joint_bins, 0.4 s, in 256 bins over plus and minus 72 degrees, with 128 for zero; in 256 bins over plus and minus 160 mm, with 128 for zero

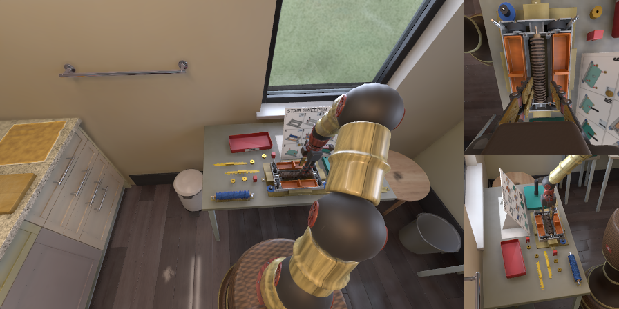R joints 37 21 37 87 1 35 -115, 487 -338 99, 0 0 -100, 98 -21 0, 41. Torso joints 267. Base. Camera 48 166 951, 58 -16 -80, -27 -96 0

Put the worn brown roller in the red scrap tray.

129 129 129 128 128 126 127 78 128 128 128 128
